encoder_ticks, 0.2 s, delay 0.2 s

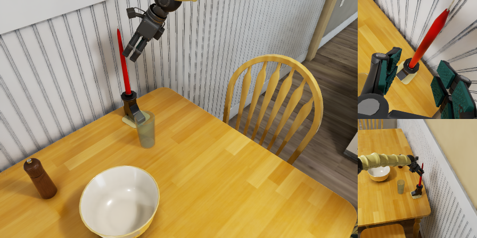R joints 125 16 -6 60 1 -30 -9, 1060 -510 330, 56 -10 -82, -17 -99 0, 62. Torso joints 682. Camera 897 353 827, 0 -72 -70, -100 0 0
3474,2229,1976,2728,2057,1710,1950,62,682

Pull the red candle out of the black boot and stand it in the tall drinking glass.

3387,2229,1995,2567,2064,1637,1952,62,683
